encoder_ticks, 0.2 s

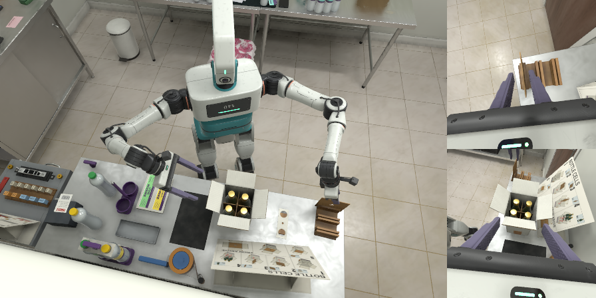R joints 96 62 -60 96 -60 85 -26, 481 -205 350, 25 66 -70, 93 -36 0, 101. L joints 103 40 -99 74 -105 95 95, 605 376 167, 19 38 -91, 89 -45 0, 36. Torso joints 369. Base. Camera 875 -165 1315, -47 8 -88, 22 98 -2
3141,2756,1362,3139,1366,3010,1750,101,3217,2506,924,2889,848,3126,3125,36,369,0,0,2048

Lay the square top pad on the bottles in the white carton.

3141,2757,1363,3140,1367,3010,1749,101,3189,2514,918,2893,832,3095,3134,36,369,0,0,2048
